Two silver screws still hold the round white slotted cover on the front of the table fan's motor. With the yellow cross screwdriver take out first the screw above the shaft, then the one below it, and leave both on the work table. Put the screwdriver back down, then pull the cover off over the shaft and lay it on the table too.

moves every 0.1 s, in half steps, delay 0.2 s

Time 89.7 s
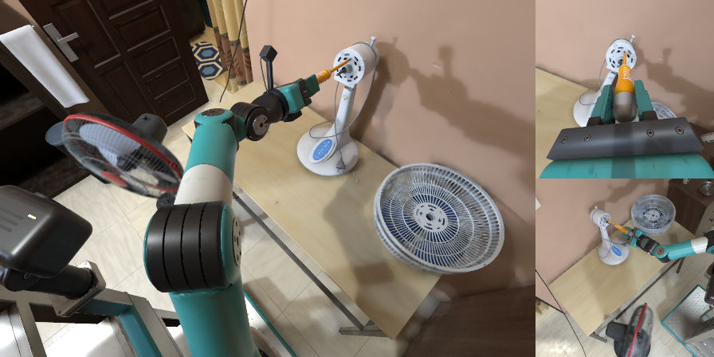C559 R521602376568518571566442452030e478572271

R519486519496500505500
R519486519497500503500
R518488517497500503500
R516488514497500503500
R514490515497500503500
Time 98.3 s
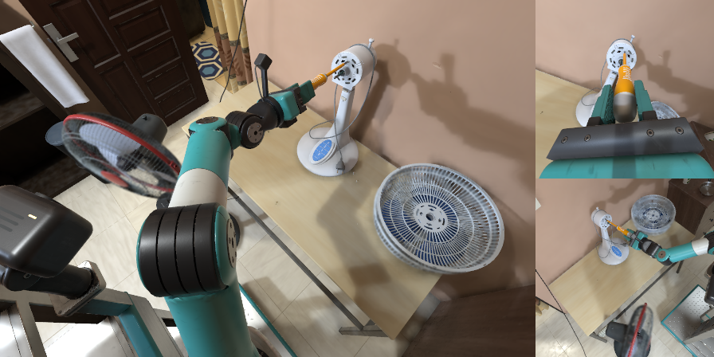C559 R518604373568514572565444449030e476571269

R503502503
R505502504496500494500
R503500503466494465500
R501498503434486433500
R502500501420484418500
R502500501417484414500
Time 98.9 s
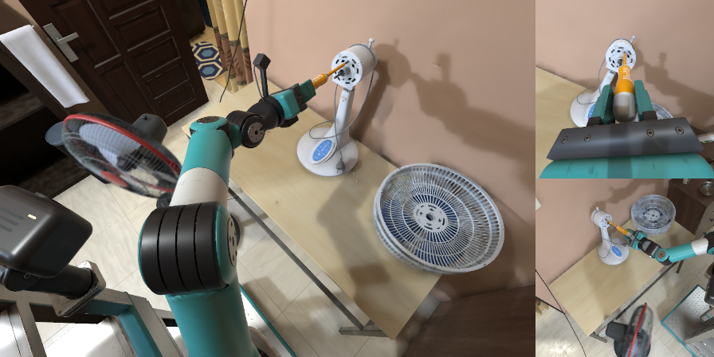C559 R518604373568514572549419469030e476571270

R502498501419484417500
R502498501419484417500
R502498501419484417500
R502498501419484417500
R502498501417484414500
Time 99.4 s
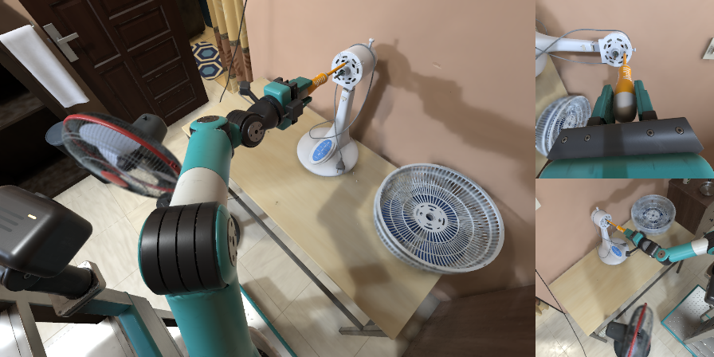C559 R518604373568514572481409536030e476571270

R501500503417484414500
R501500503419484415500
R500500500419484417500
R500498500420484418500
R502500501419484417500
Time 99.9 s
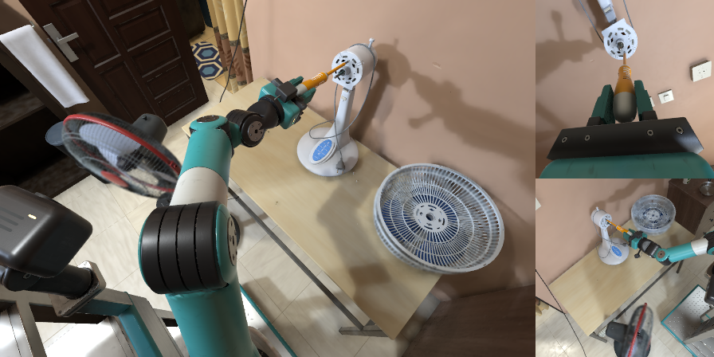C559 R518604374568514572428496569030e476571270

R501500503419484415500
R499500502419484417500
R500500500419484417500
R502500501417482414500
R502500501419482417500
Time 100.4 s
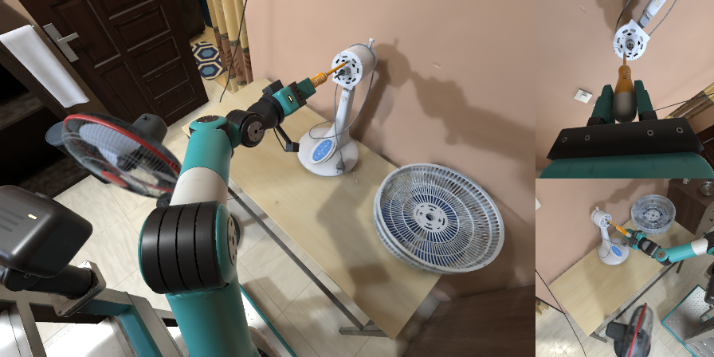C559 R518604374569514571457587524030e476571270

R500500500419484417500
R500500500420484418500
R502500501420482418500
R502500501417482414500
R501500503417482414500
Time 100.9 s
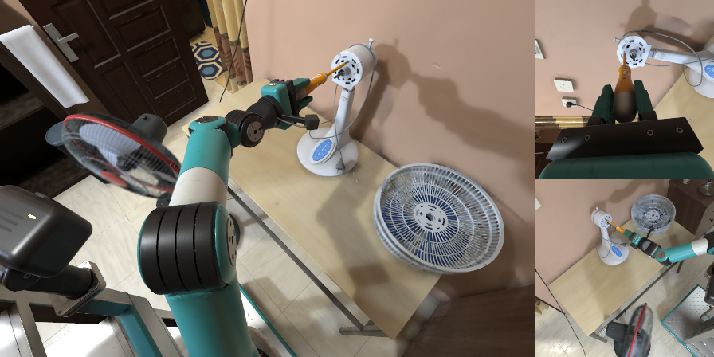C559 R518605373568514572541574446030e476571270

R501500503420484418500
R500500500427484424500
R499500497453490452500
R495498496489498490500
R497500497531506532500
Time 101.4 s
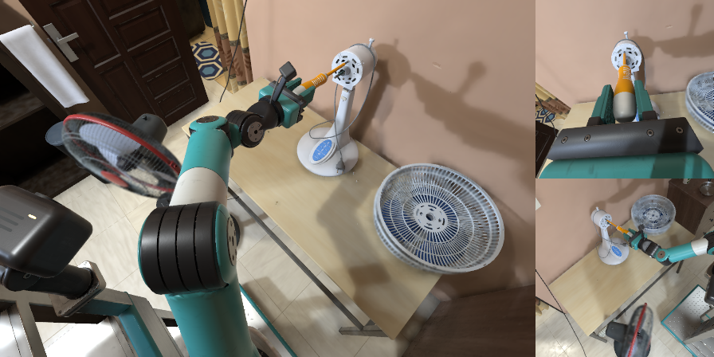C559 R518605373568514572573488433030e476571270

R498500499566512565500
R500500500580516580500
R498500499581516583500
R500498500581518583500
R499498502580518582500
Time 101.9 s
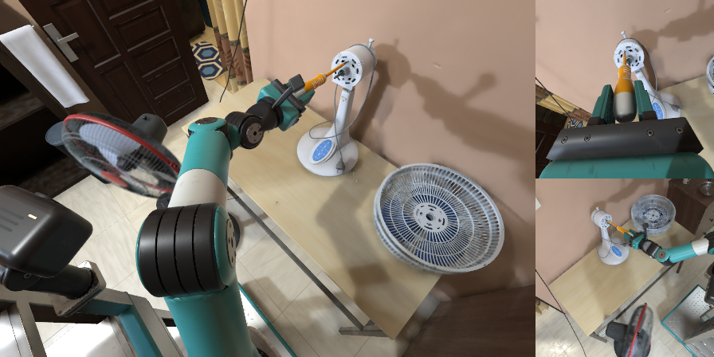C559 R518605373568514572556553436030e476571270

R499498502581516583500
R498498499582516581500
R500500500582516581500
R500500500581516583500
R500498500581516585500
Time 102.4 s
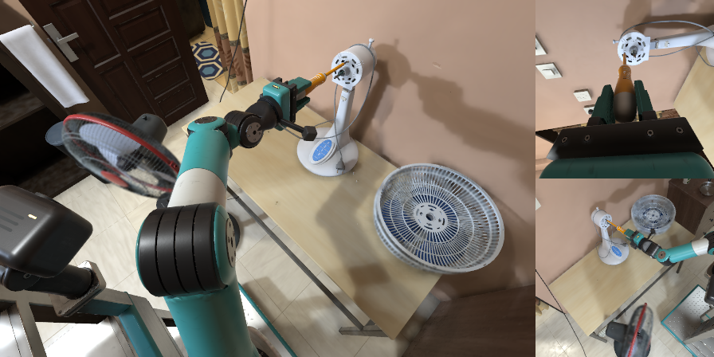C559 R517604373568514572483599497030e476571270

R500498500581516583500
R500498500581516583500
R501498498580516582500
R501498498581518583500
R500500500580516580500
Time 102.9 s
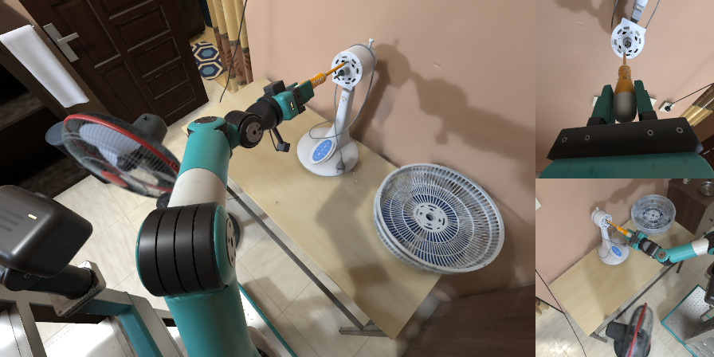C559 R517604373568514572427522565030e476571269

R500500500582516581500
R501500498581516583500
R500500500581516583500
R501500498581516583500
R500500500580516580500
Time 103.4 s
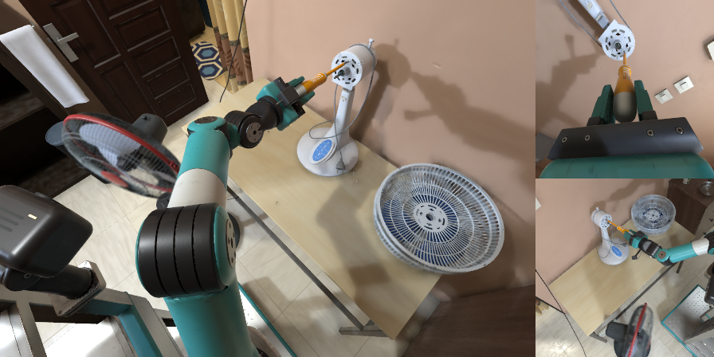C559 R518604373568514572455430556030e476571269

R500500500583518584500
R500500500583518584500
R500500500580516580500
R500500500581516583500
R500500500575514577500
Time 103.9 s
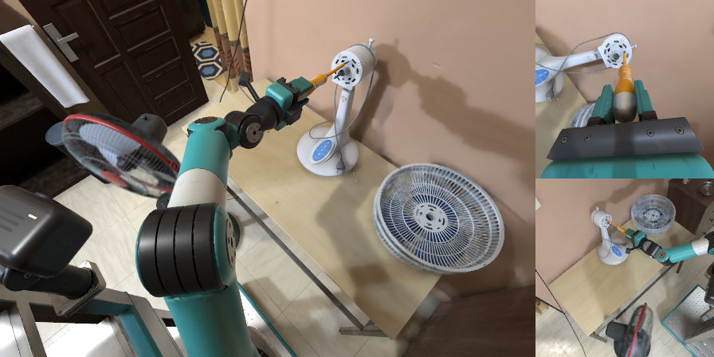C559 R518604373569514571532406488030e476571270

R500500500547510548500
R500500500518504517500
R500500500505500504500
hold
hold
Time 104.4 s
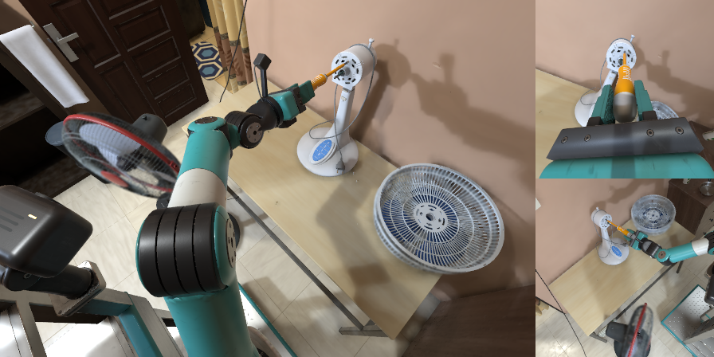C559 R518604373568514572565443449030e476571270

hold
R503500503
R504500506494500494500
R503500503466494465500
R502500501436486434500
R502500501422484420500
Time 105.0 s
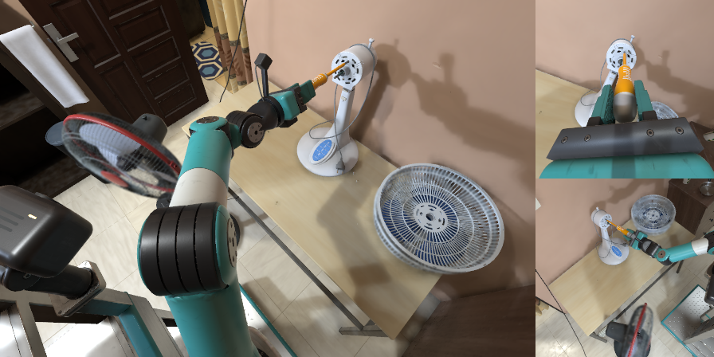C559 R518604373569514571562438453030e476571270

R502500501417484416500
R502500501417484414500
R503500499417484414500
R502498501417484416500
R502498501417484416500
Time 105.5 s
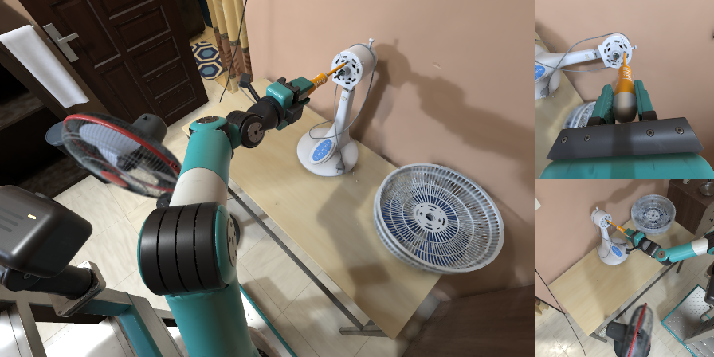C559 R518605373568514572496402522030e476571270

R504500501417484416500
R502500501417484414500
R502500501419484417500
R502498501419484417500
R502498501417484414500
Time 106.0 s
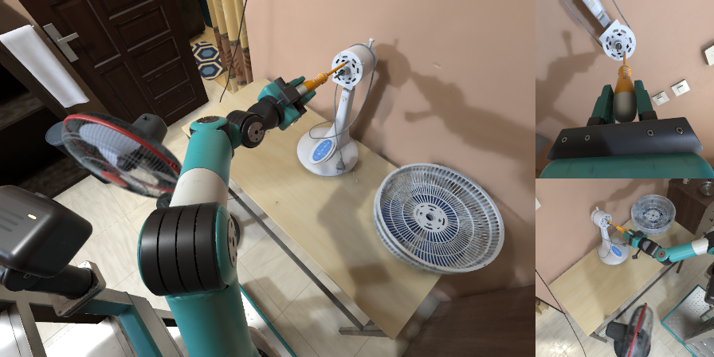C559 R518604373568514572433474569030e476571270

R502500501419484415500
R502500501420484418500
R502498501420484418500
R502500501419484417500
R501500503417484414500
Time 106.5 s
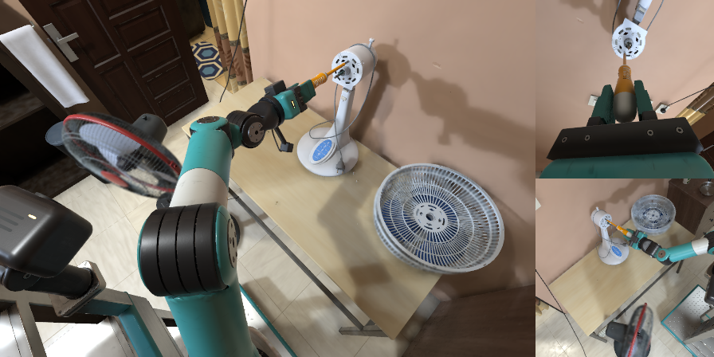C559 R518604373568514572445574538030e476571270

R501500503419484415500
R500500500419484415500
R500500500419484415500
R502500501419484417500
R502500501419484417500
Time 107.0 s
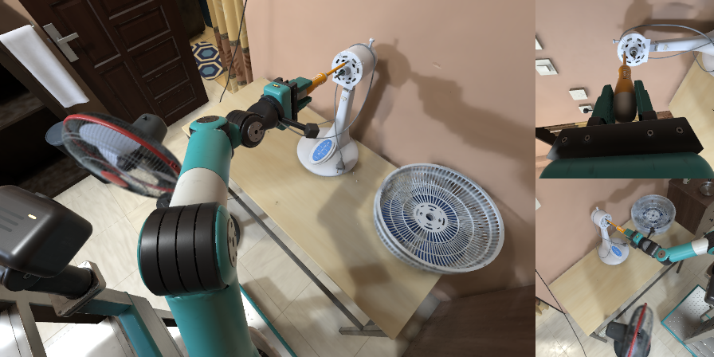C559 R518605373568514572520591463030e476571270

R502500501420484418500
R502500501420484418500
R500500500424484421500
R499500497453490452500
R495498496489498488500
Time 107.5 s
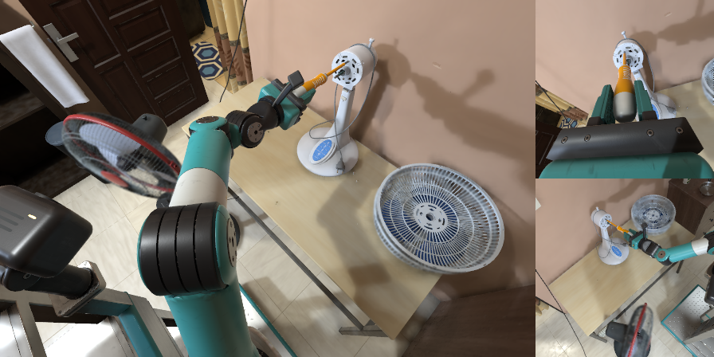C559 R518605373568514572573496431030e476571270

R497498497531506532500
R498498499566514567500
R500500500580516580500
R497500501580516580500
R500498500580516580500
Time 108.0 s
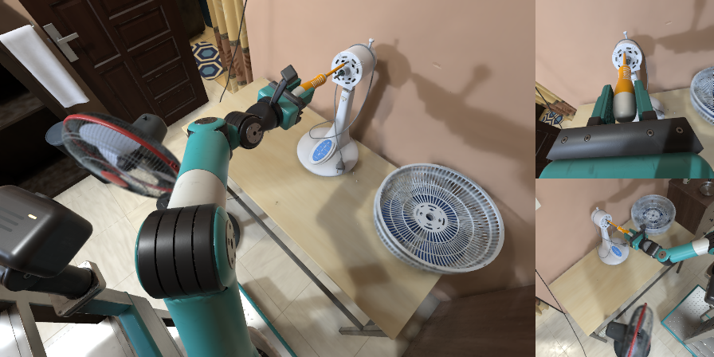C559 R518604372568514572565534432030e476571269

R500500500581516583500
R500500500581516583500
R500498500581516583500
R500498500583516586500
R501498498581516583500
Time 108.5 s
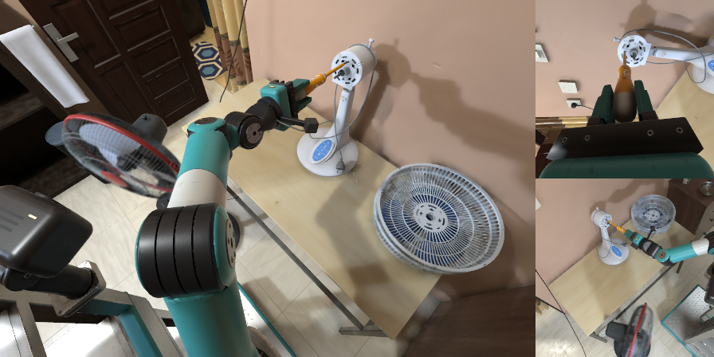C559 R517604373568514572499598482030e476571269

R501500498581518583500
R500500500581516583500
R500500500580516580500
R500498500583516584500
R500500500581516583500
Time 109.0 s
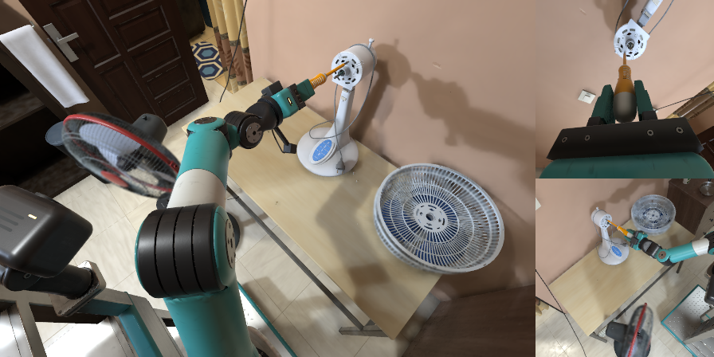C559 R518604372568514572434554553030e476571269

R500500500581516583500
R500500500581516583500
R500500500581516583500
R501500498580516580500
R500500500581516583500
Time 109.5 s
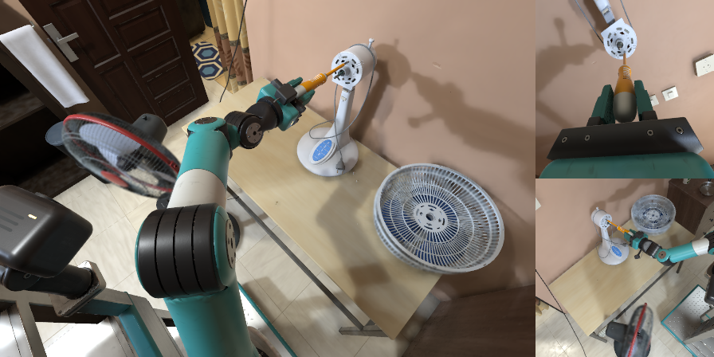C559 R518604372568514572443448564030e476571269

R500500500581516583500
R500500500583518584500
R500500500581516583500
R500500500580516580500
R501498498581516583500
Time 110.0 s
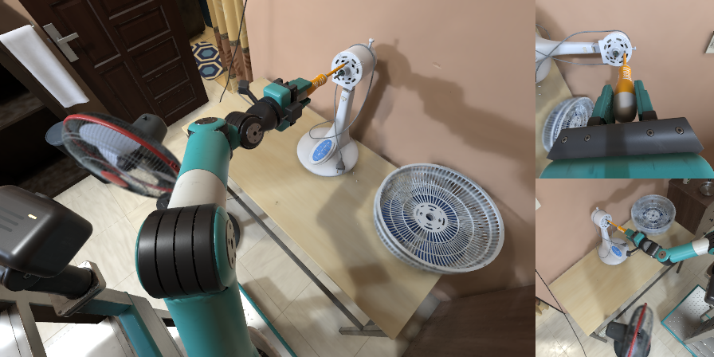C559 R518604372568514572517401503030e476571269

R497500501574514574500
R500498500546510545500
R500500500517504519500
hold
R500500500502500501500
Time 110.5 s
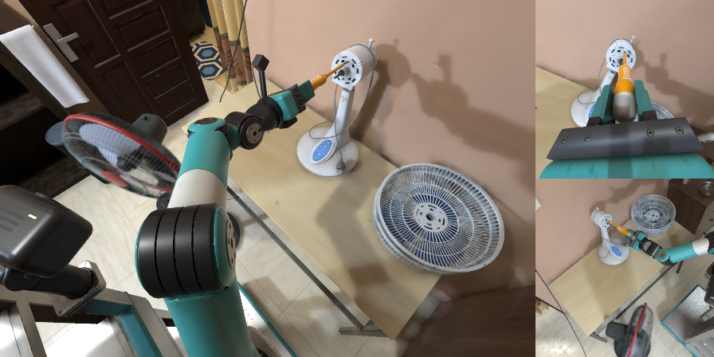C559 R518604372568514572564442450030e476571269

hold
hold
hold
R503500503
R504500506494500494500
R502500505466494465500
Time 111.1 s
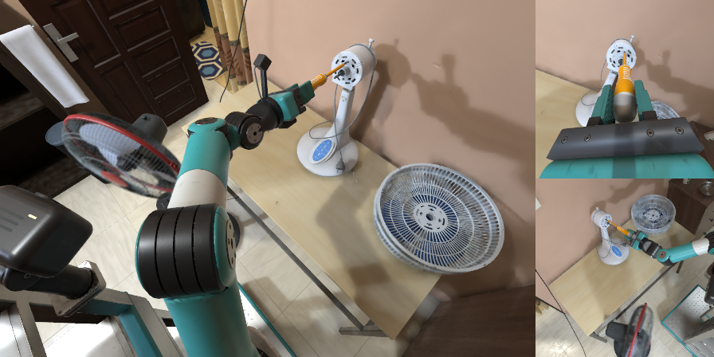C559 R518604372568514572565444449030e476571269

R502500501436486434500
R502500501420484420500
R502498501419484417500
R502500501419484417500
R502500501417484416500
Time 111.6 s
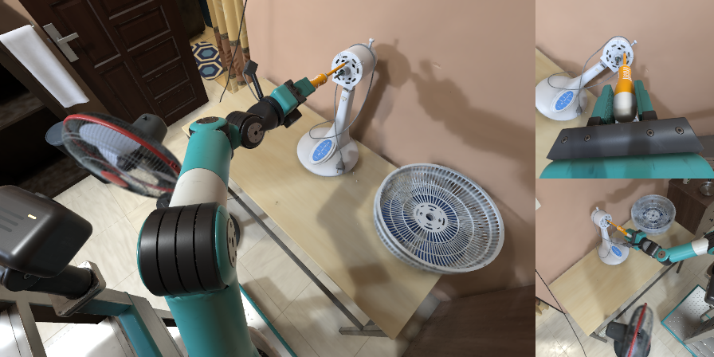C559 R518604373569514572521402499030e476571270

R502498501417484416500
R502500501417484416500
R502500501417484414500
R502500501417484414500
R502498501417484416500
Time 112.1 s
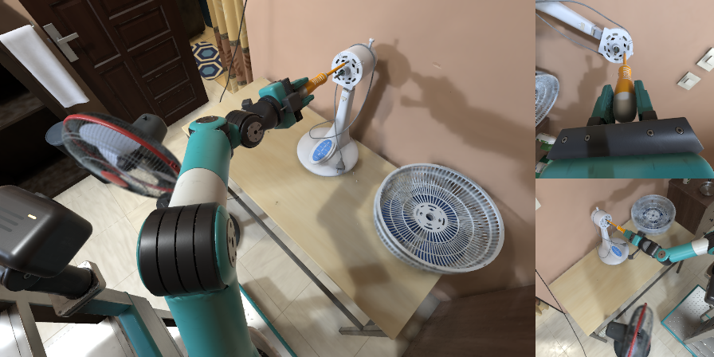C559 R518604373568514572452435559030e476571270

R502498501419484417500
R502500501417484414500
R502500501419484417500
R502498501419484417500
R502500501419484415500
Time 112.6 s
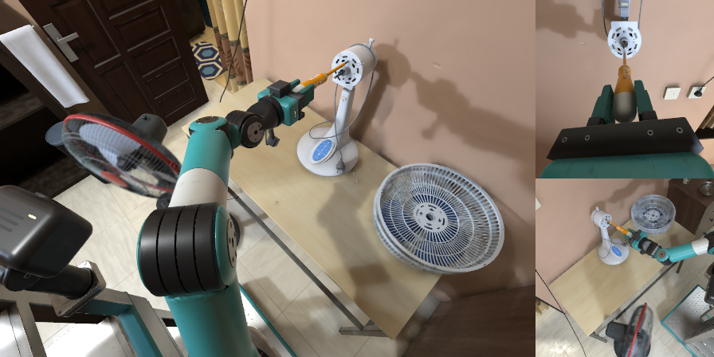C559 R518604373568514572432549555030e476571270

R500500500419484417500
R499500502419484415500
R501500503419484417500
R502500501420484418500
R502500501419484417500
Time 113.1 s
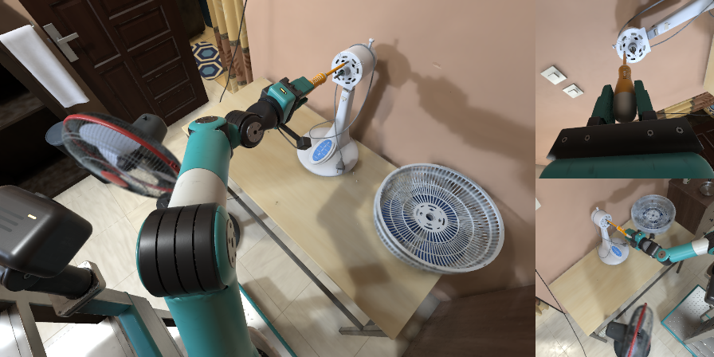C559 R518604373568514572487599493030e476571270

R502500501419484417500
R502500501419484417500
R500500500419482417500
R502500501419484417500
R500500500425484423500
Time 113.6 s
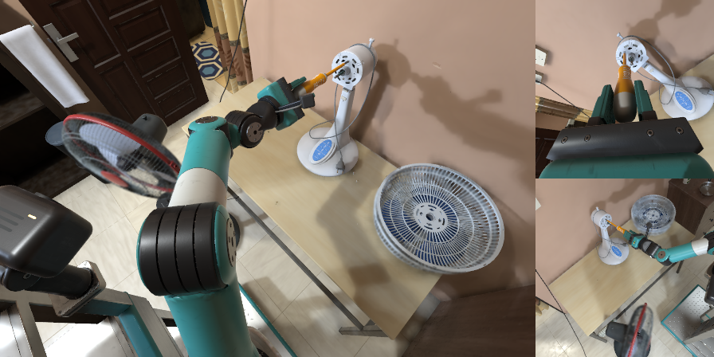C559 R518604373568514571559546434030e476571270

R499500497455490453500
R497498497489498488500
R497498497531506532500
R496498499564512566500
R500500500580516580500
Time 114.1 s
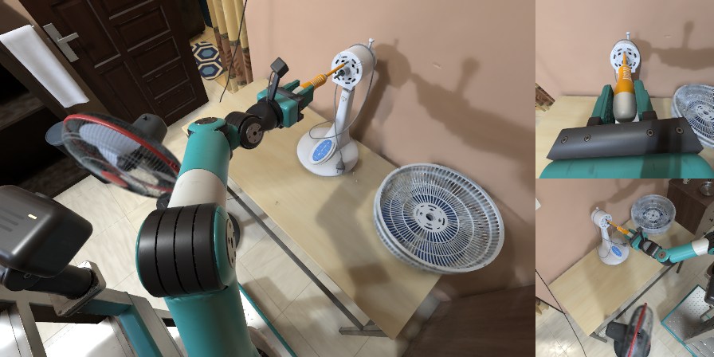C559 R517604372569514572573493432030e476571269

R500500500581518583500
R500500500583518584500
R500498500580516580500
R499500502581516583500
R500498500583516584500
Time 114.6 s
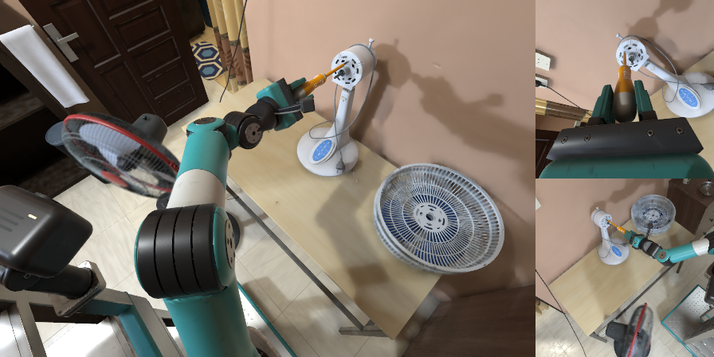C559 R517604372569514571524588460030e476571269

R500500500580516580500
R501500498580516582500
R500498500581516583500
R500498500580516580500
R500500500581516583500
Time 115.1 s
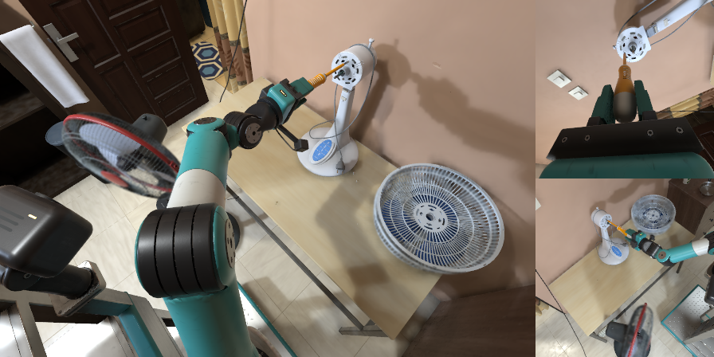C559 R517604372568514572454584528030e476571269

R500500500581516583500
R500498500580516580500
R500498500583516584500
R500500500583516584500
R501500498581516583500
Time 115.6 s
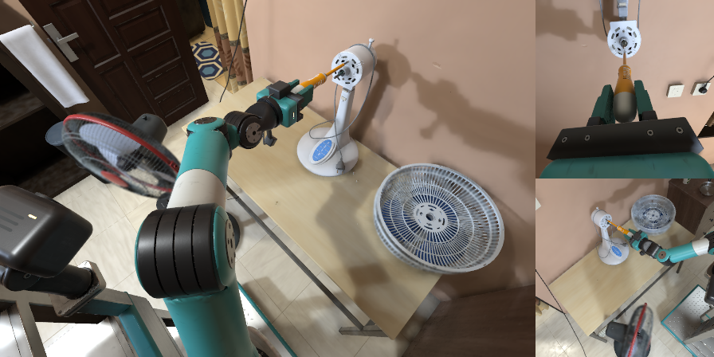C559 R517604372568514572429490570030e476571269

R501500498581516583500
R500500500580516582500
R500500500580516582500
R500500500583518584500
R500500500583518584500
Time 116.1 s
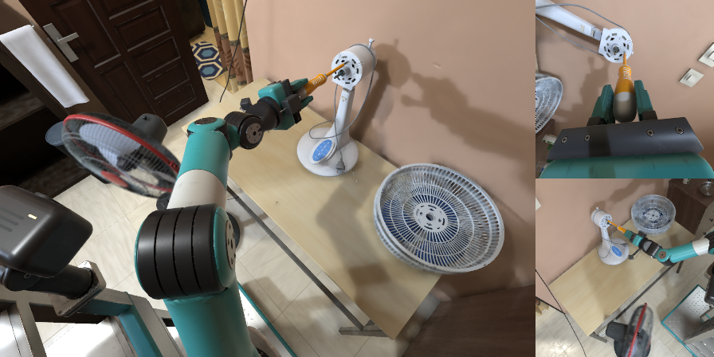C559 R517604372568514572484407534030e476570269

R498500499582516581500
R498498499580516580500
R500500500572514573500
R500500500546508545500
R500500500518504517500
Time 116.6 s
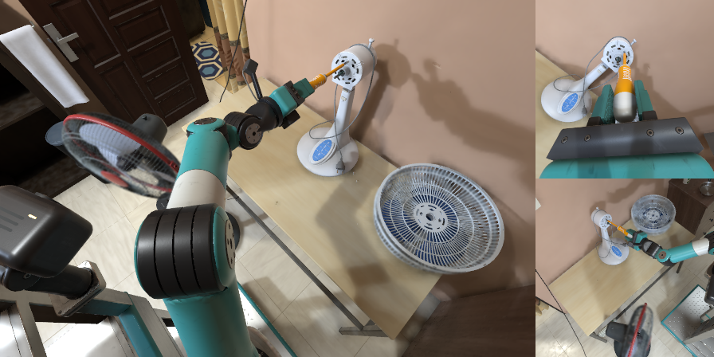C559 R517604372568514572557428460030e476571269

hold
hold
R500498500500500500500
hold
hold
hold
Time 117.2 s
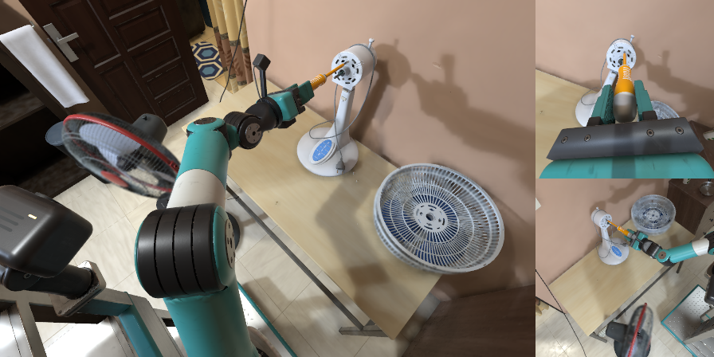C559 R517604372569514571565443449030e476571269

R503500503
R504502506496498494500
R505502504466492465500
R502500501436486434500
R502500501420484420500
R502498501420484420500
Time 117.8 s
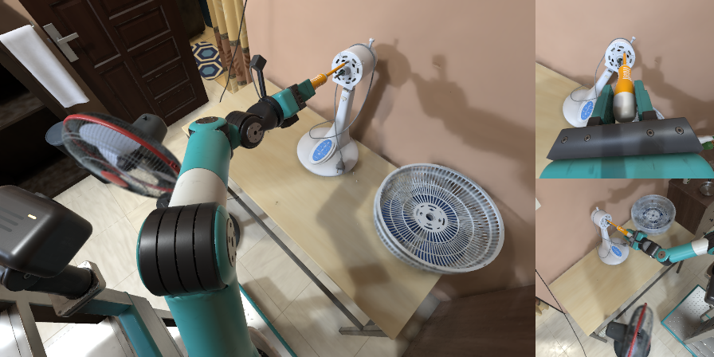C559 R518605373568514572548418470030e476571270

R502500501419484417500
R502500501419484417500
R501500503417484416500
R502498501419484417500
R500500500419484417500
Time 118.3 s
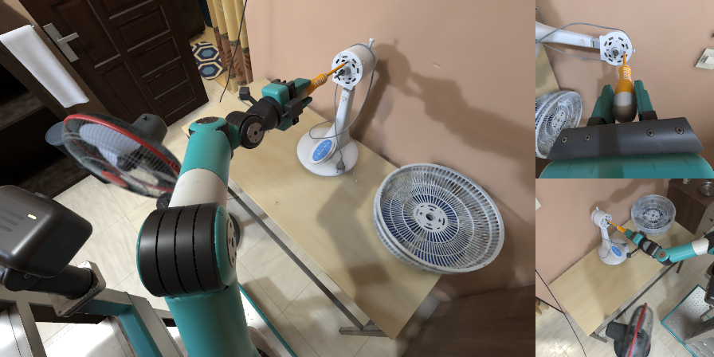C559 R518604373568514572472414543030e476571270

R500500500417484416500
R501500503420484418500
R502500501419484417500
R502500501419484417500
R502500501419484417500
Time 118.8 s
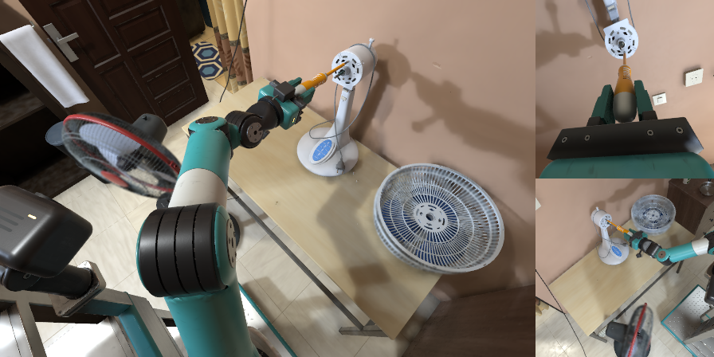C559 R518604373568514572427507568030e476571270

R501500503419484415500
R499500502417484414500
R499498502417484414500
R502500501420484418500
R502500501420484418500
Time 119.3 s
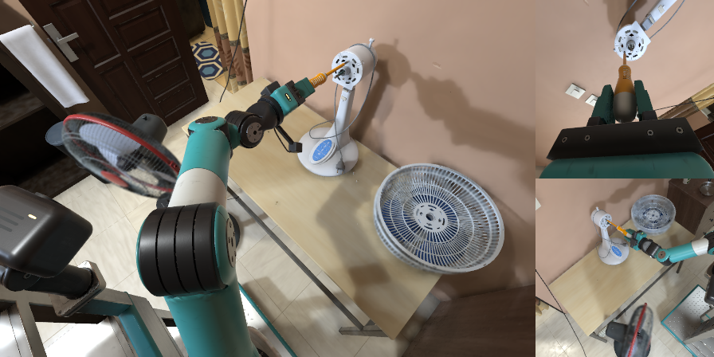C559 R518604373568514571465592515030e476571270

R502500501419484417500
R500500500419484417500
R500500500419484417500
R502500501419484417500
R502500501417482414500
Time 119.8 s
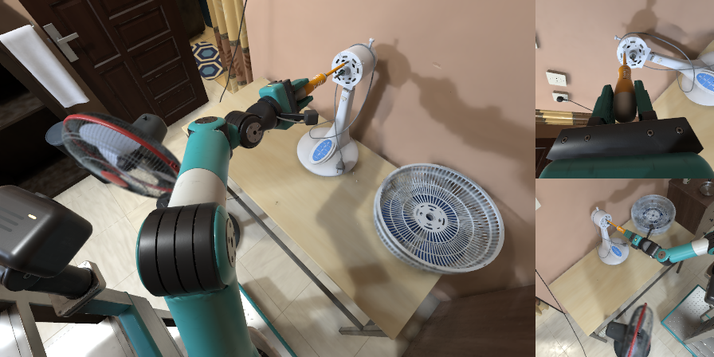C559 R518604373569514571548565441030e476571270

R502500501419482417500
R500500500423484423500
R498500499453490452500
R497500497491498489500
R497498497531506532500
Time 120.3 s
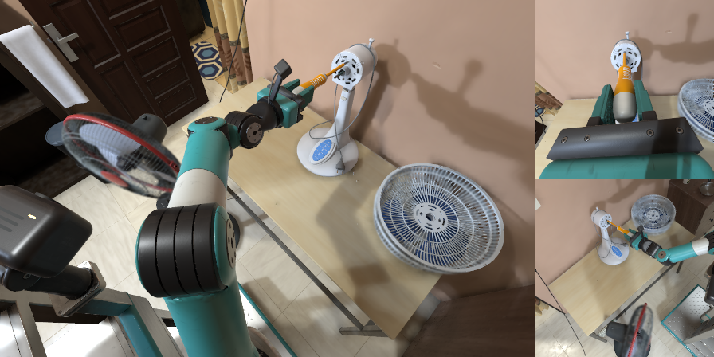C559 R517604372568514572573487433030e476571269

R498498499566514567500
R500500500578516580500
R500500500581516583500
R500498500581516583500
R498500499583516584500
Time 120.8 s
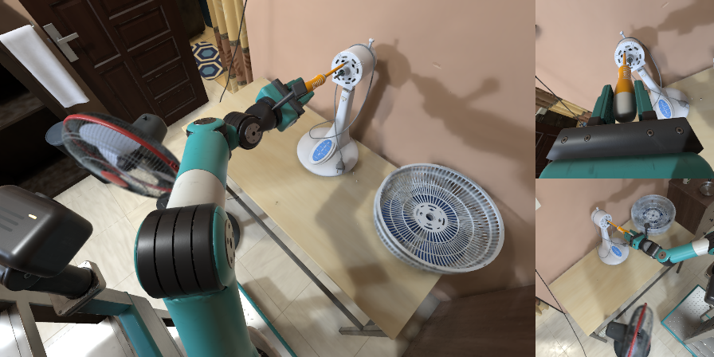C559 R517604372568514572551561439030e476570269

R500500500581518583500
R500498500580516582500
R500498500580516580500
R500498500583518584500
R500500500581516583500
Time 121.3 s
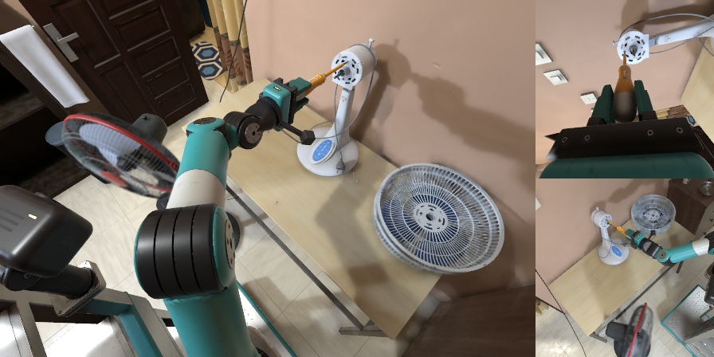C559 R517604372569514571468594513030e476570269

R500500500581516583500
R500498500583516584500
R500500500583516584500
R501500498583516584500
R501500498581516583500
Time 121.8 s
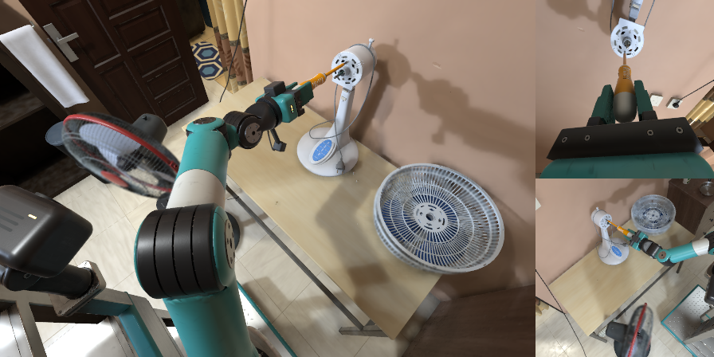C559 R517604372568514572427523565030e476571269

R500498500581516583500
R500500500580516582500
R500500500580516582500
R500500500575516577500
R500500500548510546500
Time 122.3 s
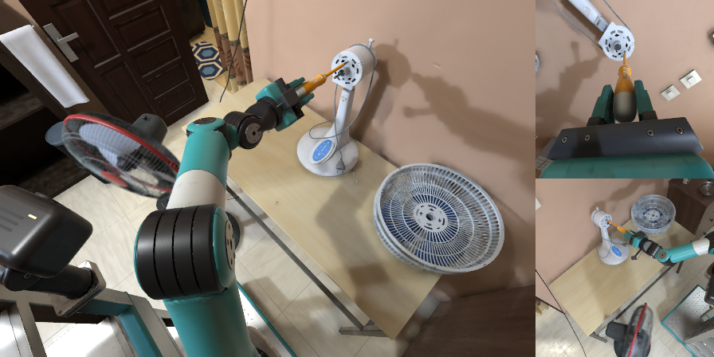C559 R517604372568514572462424552030e476570269

R500500500519504517500
hold
hold
hold
R501500503
R504500506495498496500
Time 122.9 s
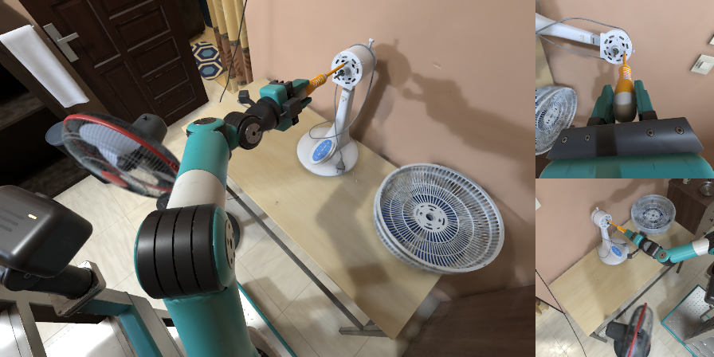C559 R517604372569514571482408535030e476571269

R503500503469494468500
R502500501441488439500
R502500501428486427500
R502500501427486424500
R502500501425486423500
